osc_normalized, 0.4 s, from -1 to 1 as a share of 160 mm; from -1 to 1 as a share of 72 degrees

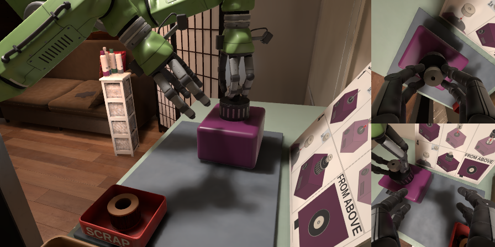R 583 97 219, 60 21 -77, 33 -95 0, 100, tips 18 -58 146, 18 58 147, -18 58 147, -18 -58 147. L 651 247 191, 0 0 -100, 44 -90 0, 33, tips 18 24 147, 18 -25 146, -18 -25 147, -18 24 147. Base. Camera 705 -377 382, -26 87 -42, 96 27 -4

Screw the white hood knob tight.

[0.000, 0.000, 0.000, 0.000, 0.000, 0.000, -0.59, 0.000, 0.000, 0.000, 0.000, 0.000, 0.000, 0.000, 0.000, 0.000, 0.000, 0.000, 0.000, -0.001, 0.001, 0.002, 0.001, 0.003, 0.607, 0.47, 0.000, 0.000, 0.000, 0.000, 0.000, 0.000, 0.000, 0.000, 0.000, 0.000, 0.000, 0.000, 0.000, 0.000, 0.000]
